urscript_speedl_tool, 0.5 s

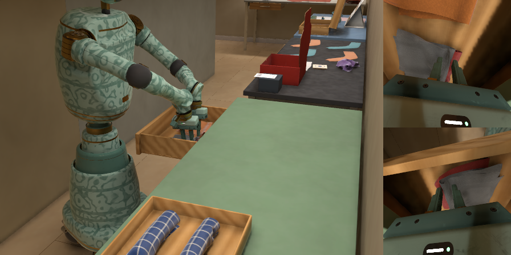R -18 785 1772, 12 98 13, -94 8 32, 24. L 12 785 1859, 1 98 -18, 93 -8 -35, 24. Base. Camera 1512, 0 38 93, 100 0 0

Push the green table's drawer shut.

speedl(in_tool([-0.011, -0.008, -0.073, -0.01, -0.01, 0.00]), a=5) # right
rq_move(179) # right
speedl(in_tool([-0.012, 0.007, -0.073, -0.03, 0.01, -0.01]), a=5) # left
rq_move(179) # left
set_base([0.000, 0.000, 0.000])
